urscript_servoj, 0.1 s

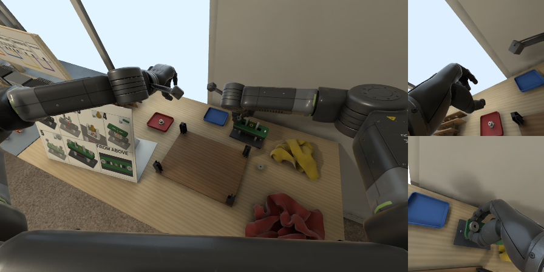R joints 81 24 -100 92 46 -90 114, 526 -127 101, 0 0 -100, 77 -64 0, 24, tips 15 28 124, 24 65 125, 6 68 126, -10 40 62, -21 39 55. L joints 82 50 -86 122 30 -65 71, 515 130 252, 36 -6 -93, -91 21 -36, 26, tips 15 -18 125, 15 -75 126, 6 -43 74, -10 -40 66, -21 -39 60. Torso joints 345. Base. Head 2 55. Camera 70 4 625, 56 2 -83, 4 -100 0
servoj([1.4160, 0.4251, -1.7506, 1.6101, 0.8007, -1.5788, 1.9831]) # right
rq_move(191) # right
set_thumb([0.015, 0.028, 0.124]) # right
set_index([0.024, 0.065, 0.125]) # right
set_middle([0.006, 0.068, 0.126]) # right
set_ring([-0.010, 0.040, 0.062]) # right
set_little([-0.021, 0.039, 0.055]) # right
servoj([1.4339, 0.8658, -1.4959, 2.1245, 0.5244, -1.1399, 1.2392]) # left
rq_move(186) # left
set_thumb([0.015, -0.018, 0.125]) # left
set_index([0.015, -0.075, 0.126]) # left
set_middle([0.006, -0.043, 0.074]) # left
set_ring([-0.010, -0.040, 0.066]) # left
set_little([-0.021, -0.039, 0.060]) # left
set_torso([0.345])
set_base([0.000, 0.000, 0.0000])
set_head([0.0364, 0.9611])

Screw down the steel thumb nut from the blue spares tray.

servoj([1.4563, 0.5692, -1.8114, 1.7348, 0.7312, -1.2456, 1.6126]) # right
rq_move(188) # right
set_thumb([0.015, 0.027, 0.124]) # right
set_index([0.024, 0.067, 0.126]) # right
set_ring([-0.010, 0.040, 0.063]) # right
set_little([-0.021, 0.039, 0.056]) # right
servoj([1.4350, 0.8657, -1.4955, 2.1211, 0.5269, -1.1378, 1.2370]) # left
set_middle([0.006, -0.043, 0.073]) # left
set_ring([-0.010, -0.040, 0.065]) # left
set_base([0.000, 0.000, -0.0003])
